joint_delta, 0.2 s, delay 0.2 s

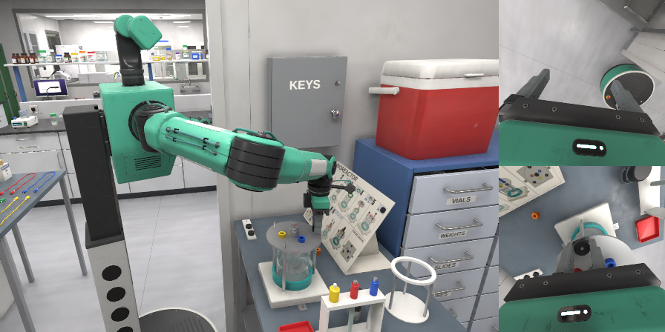R joints 95 77 -114 109 -96 72 62, 489 -461 208, 0 -1 -100, -47 -88 1, 27. L joints 6 64 -7 86 64 -88 0, 482 626 130, 0 0 -100, 0 -100 0, 110. Torso joints 825. Base. Camera -71 -1137 736, 41 84 -35, 90 -44 -2

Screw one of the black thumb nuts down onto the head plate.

R480499519500495506996489 L500498499498499502499500 T502 B500500500
